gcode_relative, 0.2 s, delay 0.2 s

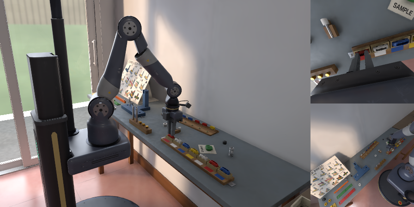R 365 -135 53, 0 0 -100, 1 -100 0, 16. Base. Camera -295 -988 570, 52 79 -32, 84 -54 2

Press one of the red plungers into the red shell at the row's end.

G91 G1 X23.6 Y-2.3 Z9.1 A0.0 B0.0 C11.6 S19.2
